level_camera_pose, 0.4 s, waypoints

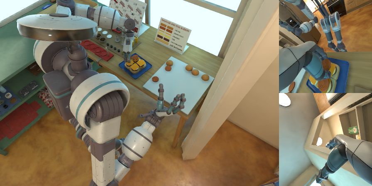R 112 749 500, 15 -81 57, 53 -42 -74, 119, tips 21 -14 152, 30 130 154, 6 130 154. L -140 1057 1043, 0 100 -1, 6 1 100, 45, tips 21 -23 153, 34 -89 154, 9 -89 155. Base. Camera 1998, -4 83 55, 100 5 0
R528687375515419557553458426119t500500500i500500500m500500500 L465764511500600499506501600045t500500500i500500500m500500500 B500500500

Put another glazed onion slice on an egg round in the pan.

L465771511500600499506501600030t500497500i500501500m500501499
